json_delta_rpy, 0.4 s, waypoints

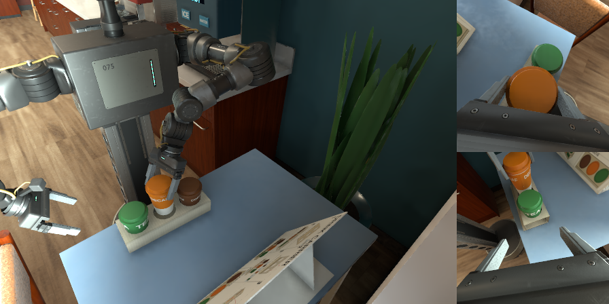R 397 -318 186, 11 66 -74, 99 -16 0, 105. L 428 -76 169, 15 -49 -86, -96 -29 0, 89. Base. Camera 1032 -263 819, -61 46 -64, 59 81 2

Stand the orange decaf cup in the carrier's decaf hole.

{"right": {"position": {"x": 0.1, "y": 0.2, "z": 0.0}}, "left": {"position": {"x": -0.3, "y": 0.5, "z": -48.6}, "rotation": {"roll": 0.0, "pitch": 0.1, "yaw": 0.0}, "grip": 0.79}, "base": {"forward": 0.1, "left": 0.0, "turn_left": 0.0}}
